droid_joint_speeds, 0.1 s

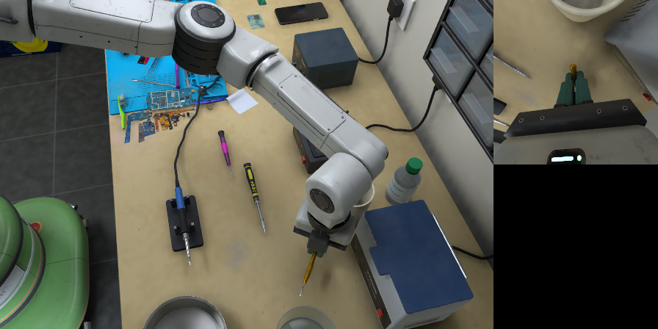R joints 3 74 93 53 -79 -79 68, 834 -341 46, 0 0 -100, 81 -59 0, 8. Torso joints 392. Camera 629 -639 821, 12 55 -83, 98 -22 0

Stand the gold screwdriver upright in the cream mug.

[0.12, 0.38, 0.12, -0.03, 0.03, -0.25, 0.20, 1.00, 0.002]
